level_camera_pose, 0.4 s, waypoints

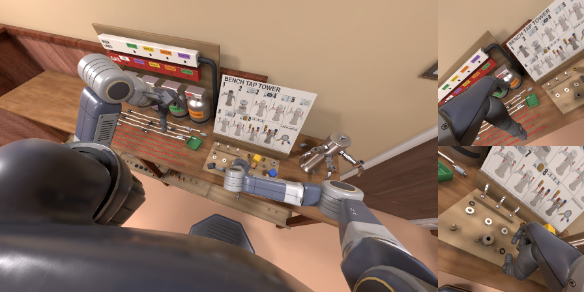R 84 687 277, 0 100 0, 42 0 91, 13, tips 18 27 107, 17 67 108, 7 43 74, -10 40 66, -22 39 60. L -161 376 358, 0 100 0, -33 0 -94, 96, tips 15 12 123, 21 -106 124, 4 -106 125, -13 -107 122, -28 -104 102. Base. Camera 1507, 0 85 53, 100 0 0
R521672319500600500542500591013t500500500i500500500m500500500r500500500l500500500 L460594339500600500467500406096t500500500i500500500m500500500r500500500l500500500 B500500500

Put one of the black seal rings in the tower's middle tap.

R520680320500600500542500591013i500499500
